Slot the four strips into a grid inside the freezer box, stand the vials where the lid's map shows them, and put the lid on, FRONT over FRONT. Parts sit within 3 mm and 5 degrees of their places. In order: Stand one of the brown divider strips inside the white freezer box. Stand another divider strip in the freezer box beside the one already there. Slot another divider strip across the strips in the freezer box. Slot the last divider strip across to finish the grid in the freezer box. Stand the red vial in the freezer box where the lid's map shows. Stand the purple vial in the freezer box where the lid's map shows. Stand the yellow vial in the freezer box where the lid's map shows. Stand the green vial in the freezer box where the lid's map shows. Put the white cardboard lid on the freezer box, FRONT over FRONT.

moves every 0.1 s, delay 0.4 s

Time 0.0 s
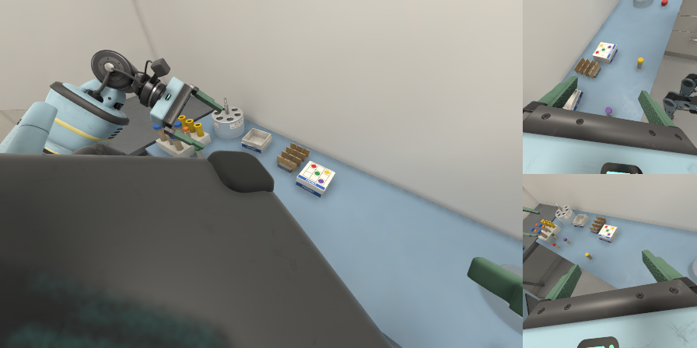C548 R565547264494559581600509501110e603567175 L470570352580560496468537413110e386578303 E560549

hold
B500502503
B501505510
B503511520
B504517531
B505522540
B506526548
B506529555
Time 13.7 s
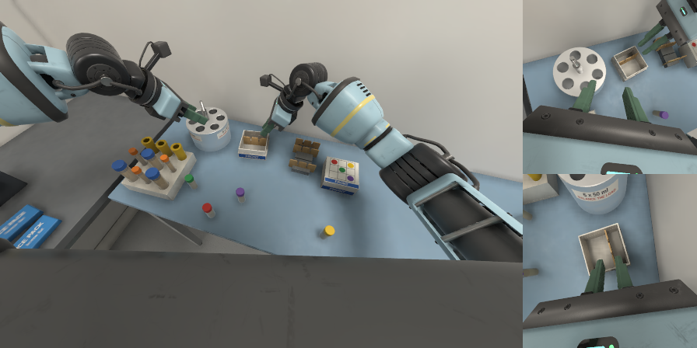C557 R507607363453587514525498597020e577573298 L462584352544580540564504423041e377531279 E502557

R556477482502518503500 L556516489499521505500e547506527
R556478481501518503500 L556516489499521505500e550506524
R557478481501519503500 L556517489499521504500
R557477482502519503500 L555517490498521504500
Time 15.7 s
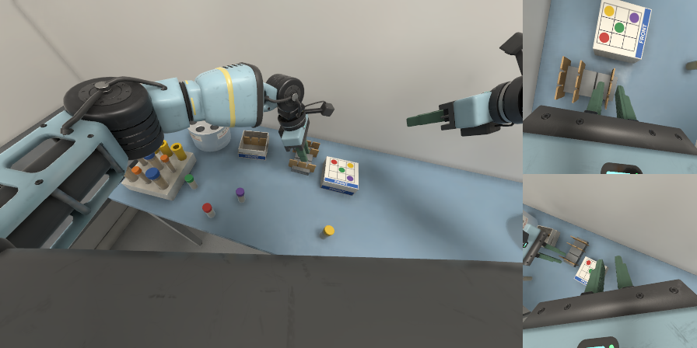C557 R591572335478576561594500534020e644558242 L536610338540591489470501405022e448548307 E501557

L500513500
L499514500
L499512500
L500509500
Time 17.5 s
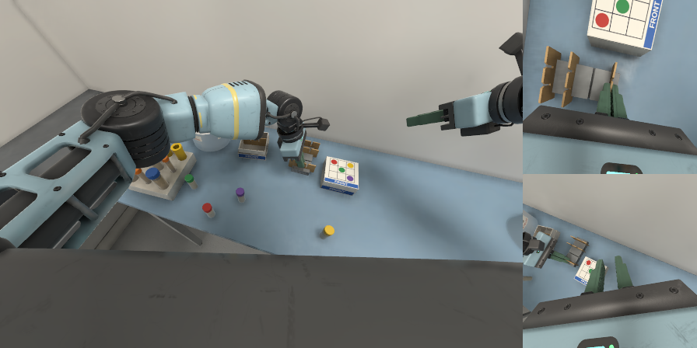C557 R591572335478576561594500534020e644558243 L535620338537592490469502405002e449553306 E501557

R454533518497476498500 L481475510500498500500
R454532518497476497500 L467484517499496500500
R454532518497476497500 L455491524499495499500
R454533517497476497500 L449495526499494499500
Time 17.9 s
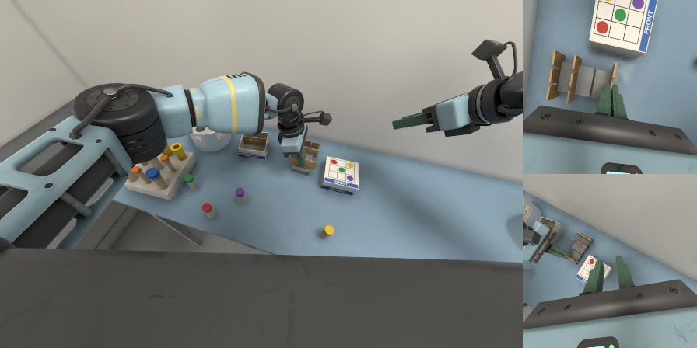C557 R584577338472578556589499546023e640563250 L535614338537593490469502405002e448549307 E501557

R454533517497476497500 L447497527499493499500
R456532516497477497500 L448498527499494500500
R464530513497481498500 L454501524499495500500
R473527510498485498500 L463503519500496500500
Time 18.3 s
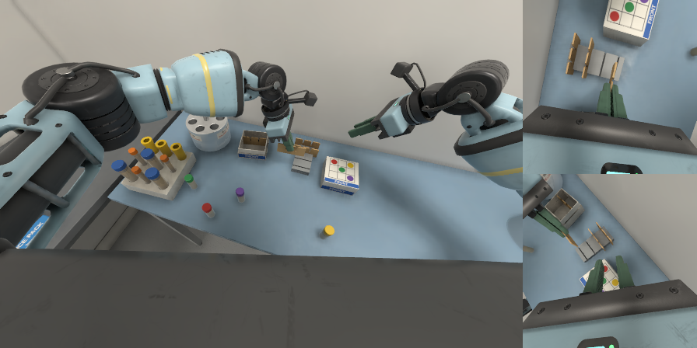C557 R564591346458582538566500575023e628574266 L522606345538592492475502403002e437544308 E501557

R485520506499492499500 L478506511500497500500
R495512502 L492507505
R501506500501500500500 L499505501
hold
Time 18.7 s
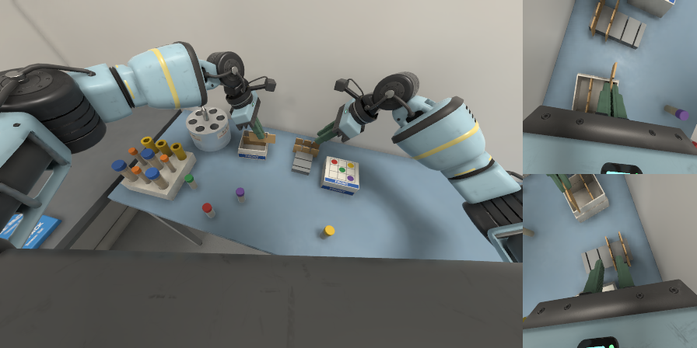C557 R546606352451585518538502593023e612579280 L500605356539592494484500401002e424545306 E501557

R500499500500500500500
hold
R500501500 L501501499
R500504501500500497500 L502502498500500501500
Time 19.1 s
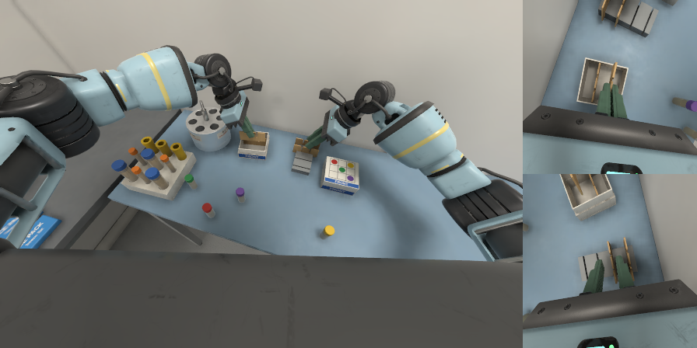C557 R542612354451586514531502595023e607580282 L494607359540592495486500401002e421546306 E501557

R499506501501500495500 L502504498501500503500
R498506501 L501504499
R499508500 L500505499
R500511500 L500505499
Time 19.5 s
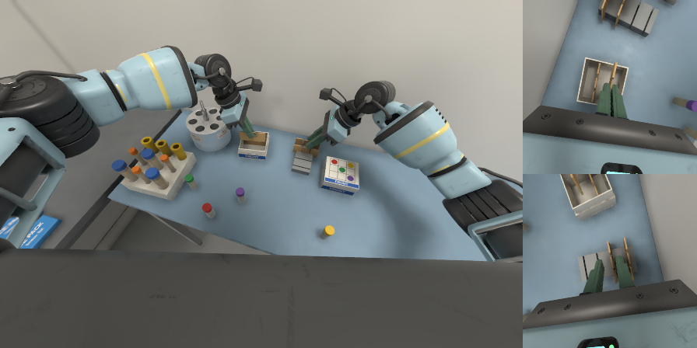C557 R542612354451586514531502595023e607580282 L494607359540592495486500401002e421546306 E502557

R500513500 L500505500
R500511500 L500505500
R500509500 L500506500
L500510500
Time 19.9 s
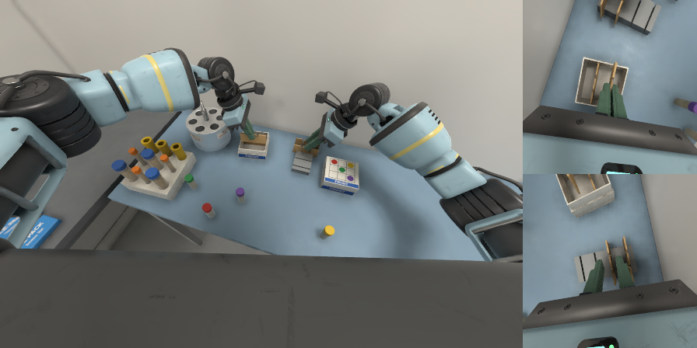C557 R541615354455588514531500595023e606581283 L495609358537593496486501401002e422546306 E501557

L500514500
R500500500 L500516500
L500515500e503505500
R500500500 L500512500e503503500
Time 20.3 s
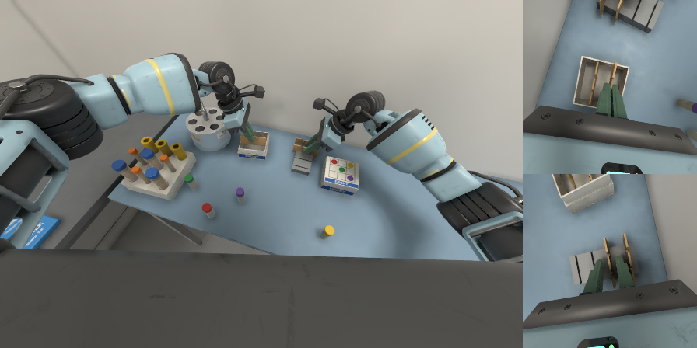C557 R541620354455588514531500595023e606583282 L494612358537593496486501401002e422548306 E501557

L500508500
hold
hold
hold
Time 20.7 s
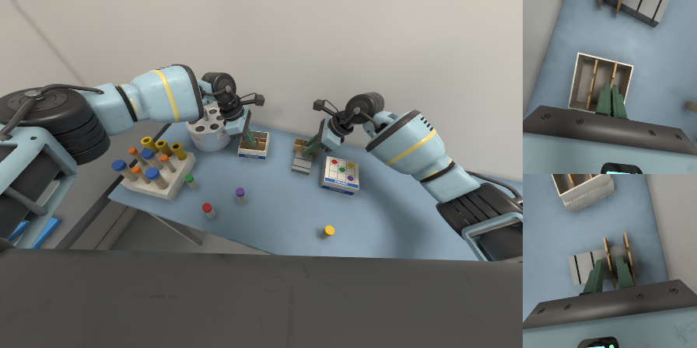C557 R541620354455588514531500595023e606583282 L495618358537593495486501401002e423551306 E501557

R500500500500500499477 L500500501500500500518
hold
R500500500500500500500 L500500500
R500500500
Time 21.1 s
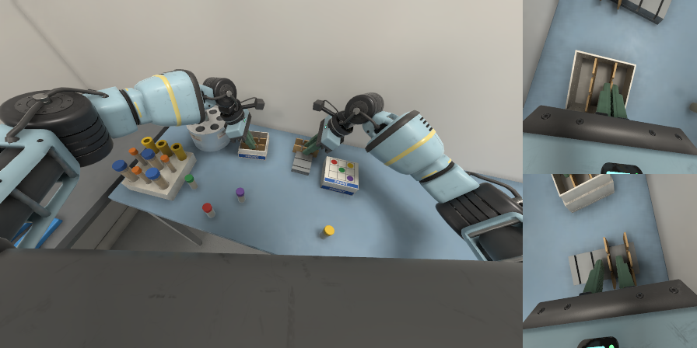C557 R541621354455588514531500595023e606583282 L495621358537593496486501401002e423552306 E501557

hold
hold
hold
hold
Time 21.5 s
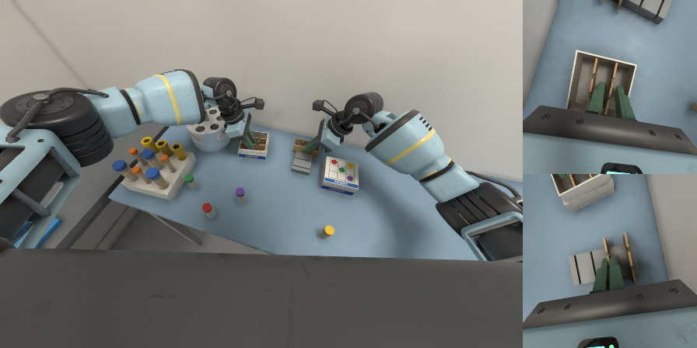C557 R541621354455588514531500595002e606583282 L495621359537593495486501401020e423552306 E501557

hold
R500494500 L500494500500500500503
R500486500 L501486499
R500476499500500501500 L505475495497498497500
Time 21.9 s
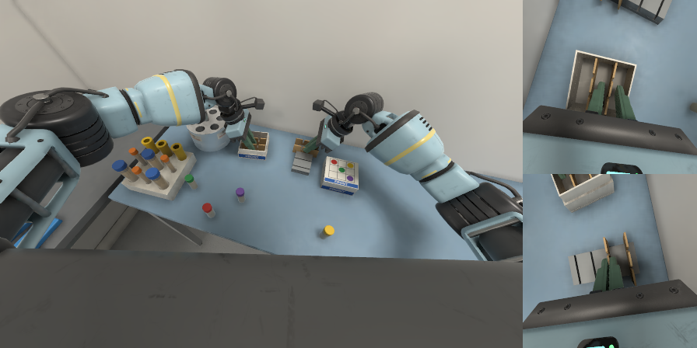C557 R541621354455588514531500595002e606583282 L495621359537593496486501401020e423552306 E501557

R501470497499501503500 L511469489494495494500
R503469491495503509500 L522466479489489488500
R506473483492505517500 L532468468484484483500
R508476477489506524500 L536468463482482480500
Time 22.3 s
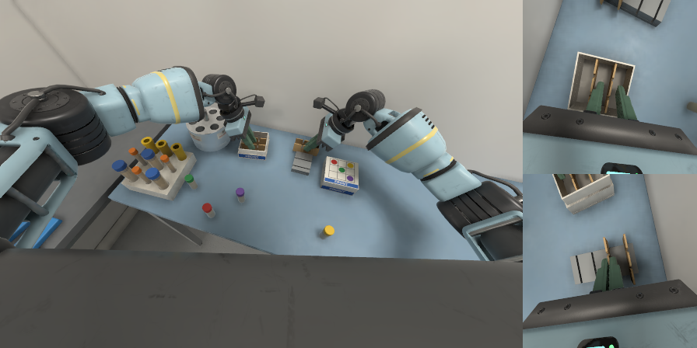C557 R541618355455588514531500595002e606582283 L495618358537593496486501401023e423550306 E501557

R510476474488508528500 L538467463481481479500e480506494
R510477473487508529500 L538467463480481478500e482506494
R511477473487508530500 L538467464480481478500e484508494
R512476474486508530500 L537466465481481478500
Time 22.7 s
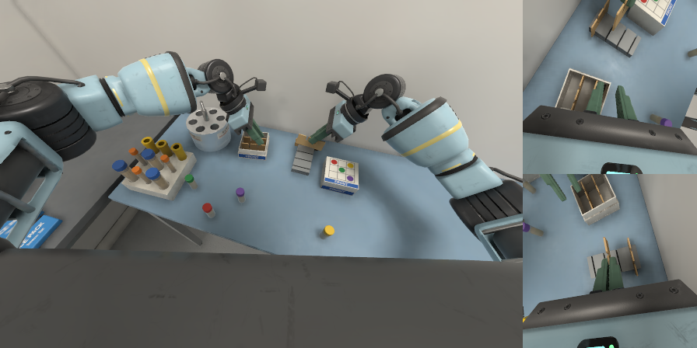C557 R543605351444582511534511593002e611580280 L504604349553584489501486401023e417548305 E501557

R513476474486508530500 L536467466481481479500
R512477477488508527500 L533468469482482480500
R511480480490507524500 L529472473484484482500
R511481480489507524500 L529474474485486483500
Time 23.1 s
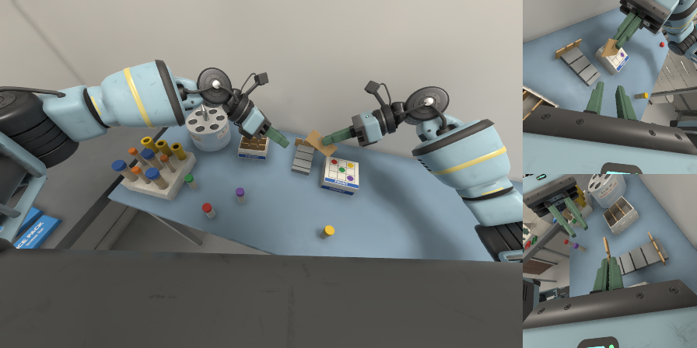C557 R547594339416553507534542584002e620586266 L520589333580559487519455413023e409550302 E501557

R514480478488508526500 L530474475486487484500
R516478477488508528500 L526479480488488487500
R517477477488508529500 L518489490493492492500
R515479479489507526500 L510496498
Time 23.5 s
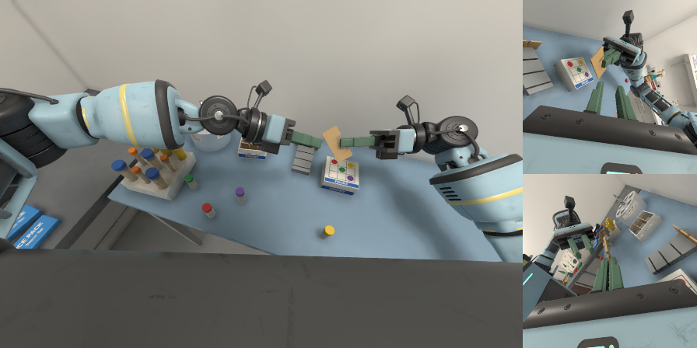C557 R552583328402513513519570569002e626594246 L536574318596528501522426437023e410543303 E501557

R511485485492505520500 L504499501500499499500
R507491491495503513500
R503496496
R500499499499501501500
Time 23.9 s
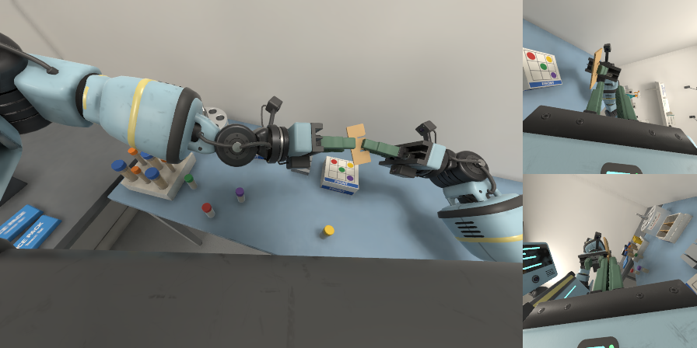C557 R558575319405481524497584555002e625600232 L545568311598514512518415451023e419532305 E501557

hold
R500501500500500500500
L502500501499501500500
L508500502498502502500
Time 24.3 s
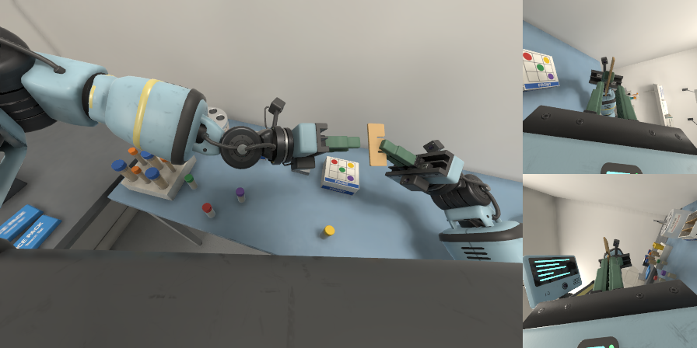C557 R562570314412464532482586548002e622604222 L546567311598513513518414452023e421532305 E501557

L513501503498502502500
L515502502
R500500500 L515503502
L516502501
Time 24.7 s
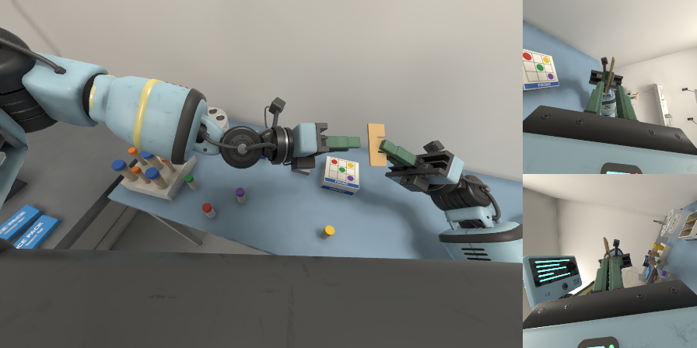C557 R562570314412464532482586548002e621604222 L547567311598513512517414452023e421532305 E501557

L515502501
L511502501
L507501501
L503500501500500501500
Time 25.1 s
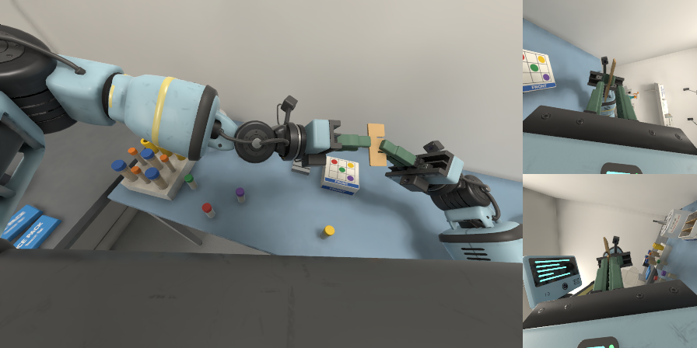C557 R562570314412464532482586548002e621604222 L553568312598515510518414453023e426533306 E501557

hold
hold
L500500500500500500477
L500500500
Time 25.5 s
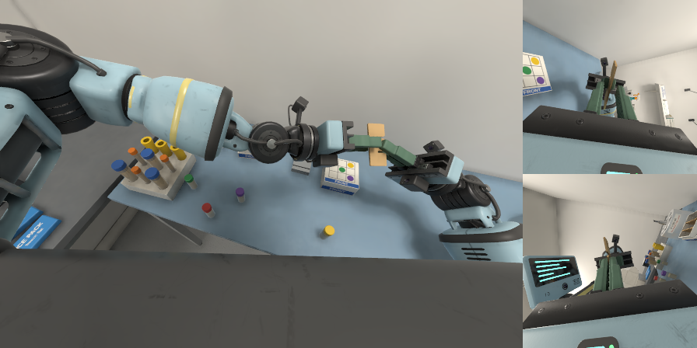C557 R562570314412464532482586548002e621604222 L558569313598515510518414453023e431534307 E501557

hold
hold
hold
hold
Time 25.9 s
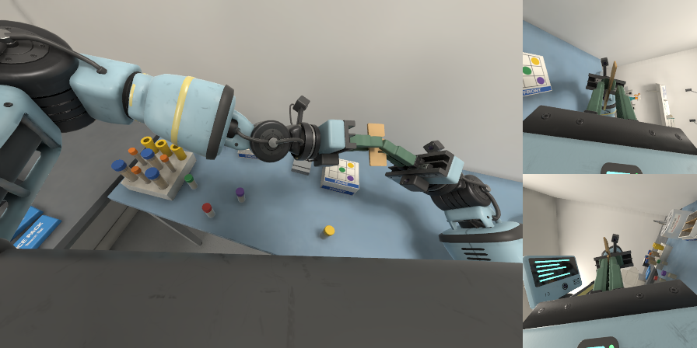C557 R562570314412464532482586548002e622604222 L558569313598516510519414453007e432533307 E501557

R500500500500500500520
hold
hold
hold
hold
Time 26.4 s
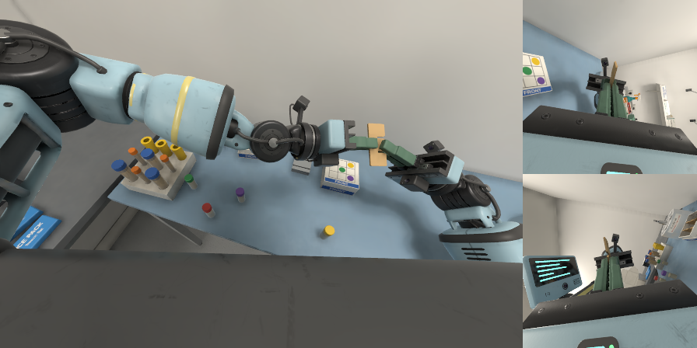C557 R562570314412464532482586548002e622604222 L558569313598516510519414453002e432533307 E501557

hold
R505502499 L493498503
R509505498501500498500 L485497508
R506511503504498493500 L474499519500500502500
R501516510506496486500 L464504530499500505500
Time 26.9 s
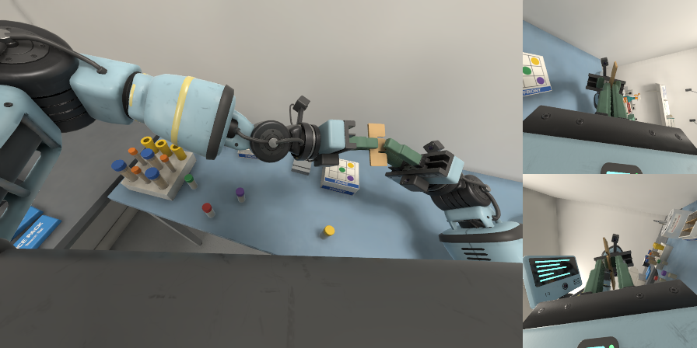C557 R562570314412464532482586548022e621604222 L558569313598516510519414453002e432533307 E501557

R493519520509494479500e509487535 L458511539497498511500
R485522527512492473500e507484547 L457519542495497517500
R482523530513491471500 L459524542495497523500
R483524531513492471500 L459529540494496527500
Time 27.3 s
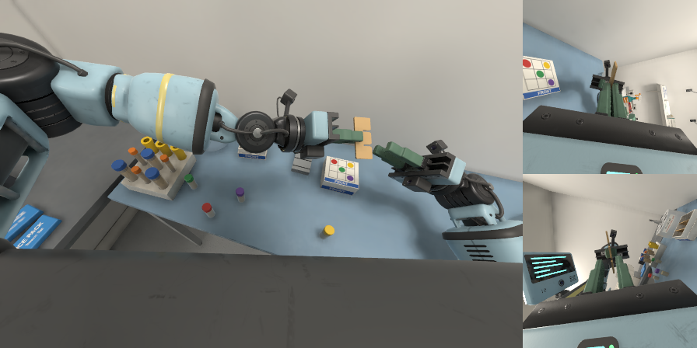C557 R564573315409469529488585551022e622603222 L550568319598518510521414453002e425535306 E501557

R484523531513492471500 L461530537493495531500e515462497
R484523531513492470500 L462531534492494533500
R484523532513492470500 L462531532492494535500
R485523532513492471500 L463531529492495535500
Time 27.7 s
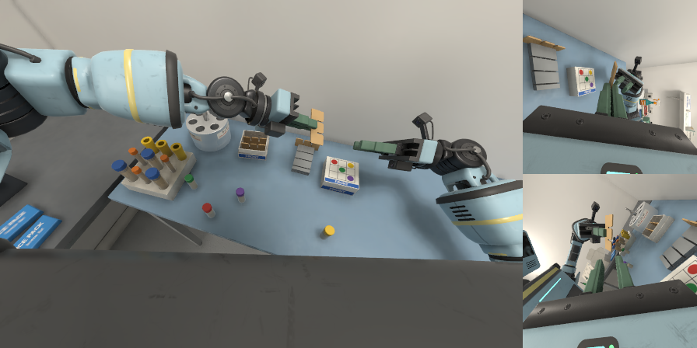C557 R558583326401503515512575565022e625597241 L531577336588545512546421460002e414533303 E501557

R487522533514492471500 L466529525492495535500
R488523533514492471500 L470528522492495535500
R488522533513492471500 L474526518493495532500e548522504
R488521533513493472500 L479525513495496526500
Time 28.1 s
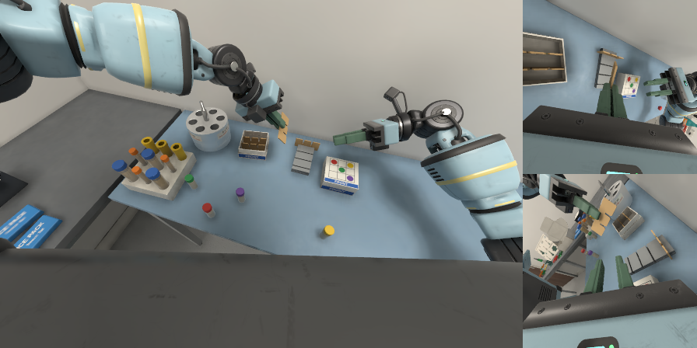C557 R551595342413548507532546583022e619587267 L512592353550586509585454475002e428518303 E501557

R490520528511494476500 L487520508497498516500
R493520521508495482500 L496513503499499507500e509520502
R497516511505497490500 L500508500e499513502
R499510504 L500504499e498504501
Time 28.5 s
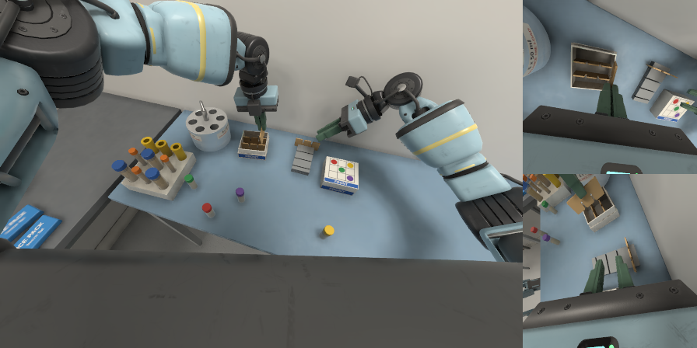C557 R546605357440579510534514593022e609579282 L500603361505600501599495485002e448526305 E501557

R500505500 Le501498500
hold
hold
hold
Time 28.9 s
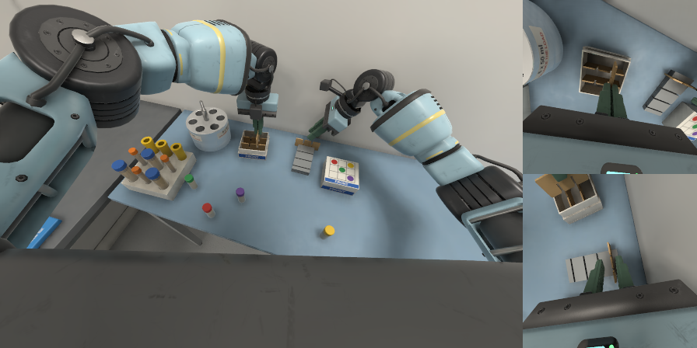C557 R544611362453587514530501595022e603576287 L499607362499600500599501486002e451531306 E502557

R500507500501501499500 L500504500
R500514500502501499500 L500509500
R500516500 L500509500
R500514500 L500506500
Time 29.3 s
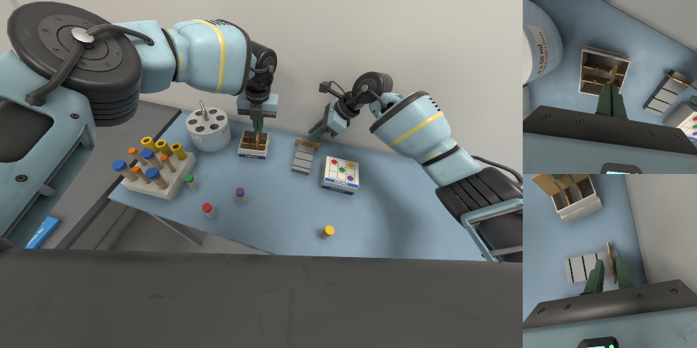C557 R544612362453587514530501595022e603577287 L499607362499600500599501486002e451530306 E501557

R500512500 L500504500
R500508500 L500505500
R500504500 L500508500
L500511500e499511502
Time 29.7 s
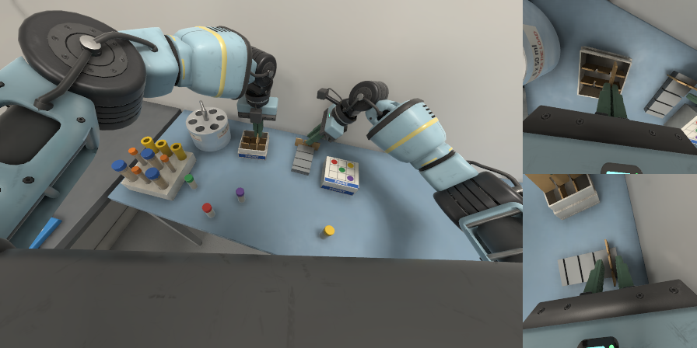C557 R544617362454587516531499595022e603579286 L499610362499600500599501486002e451532306 E501557

L499512500e499513503
L499512500e498512502
L500511500e500509501
L500510500
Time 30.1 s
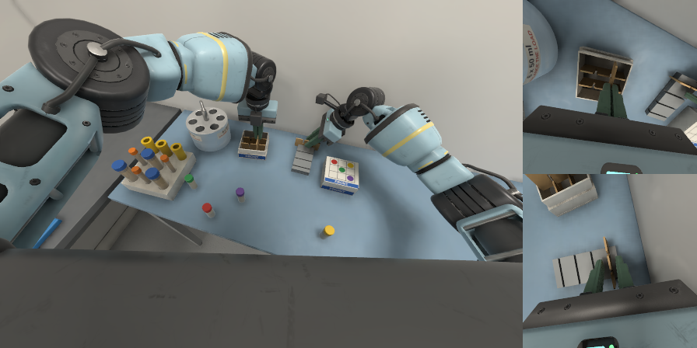C557 R544620362454587516531499595022e603581285 L499613362499600500599501486002e452533306 E501557

L500508500
L500506500
L500503500
hold
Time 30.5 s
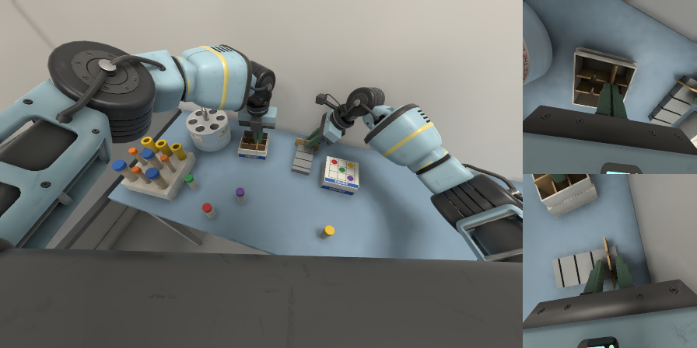C557 R544620362454587516531499595022e603581285 L499618362499600500599501486002e451539307 E501557

hold
R500501500500500500478 L500502500500500500518
hold
hold
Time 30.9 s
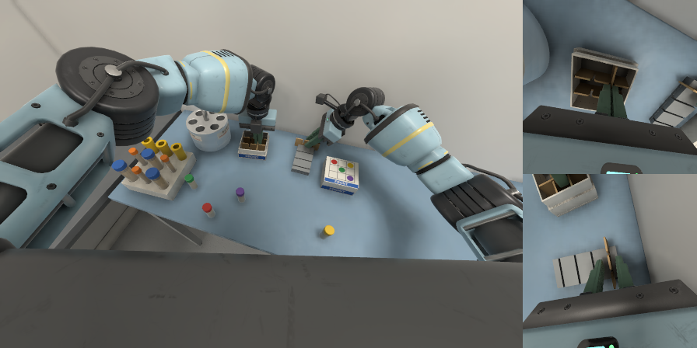C557 R544620362454587516531499595022e603581285 L499619362499600500599501486002e451540307 E501557

hold
hold
hold
hold
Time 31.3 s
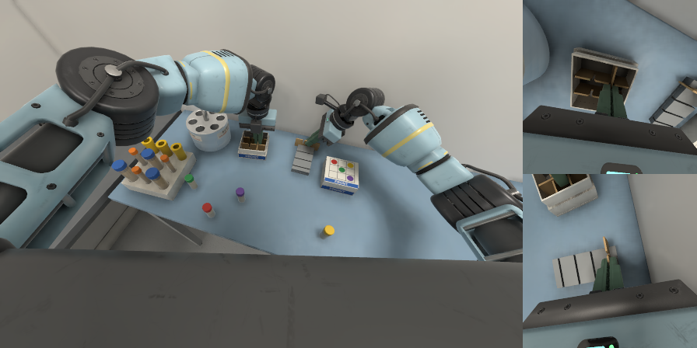C557 R544621362454587516531498595002e603581285 L499619362499600500599501486002e451540307 E501557

hold
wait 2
R500494500 L500493500
R500486500 L500485500500500499503
R500476499 L504473497501501497500
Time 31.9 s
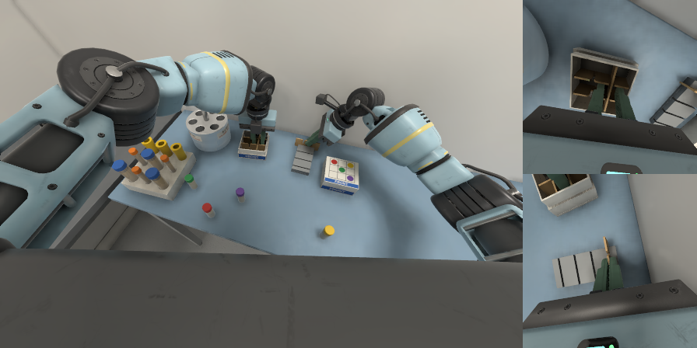C557 R544621362454587516531499595002e603581285 L499620362499600500599501486020e451540307 E501557

R501470497499501502500 L508465491501501493500
R503469489496503509500 L517457483503502486500
R504472480492505517500 L524455475505503479500
R506475473489506524500 L530455468507504474500
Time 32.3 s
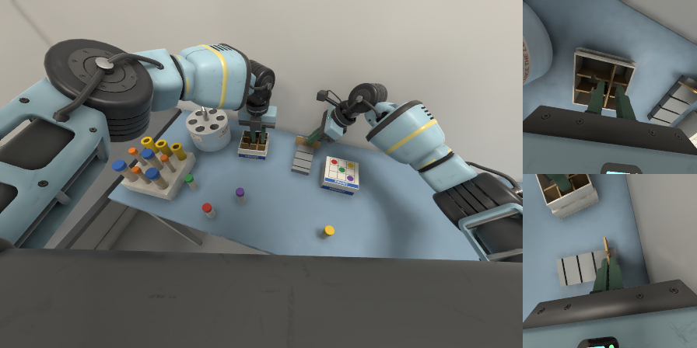C557 R544617362454587516531499595002e603580285 L499615362500600500599500486023e450538307 E501557

R508477469487507528500 L533457465507504472500
R509477468487508530500 L535459463507504470500e460486490
R509476468487508530500 L536460462508505469500
R510476468486508530500e516523461 L537464460508505467500
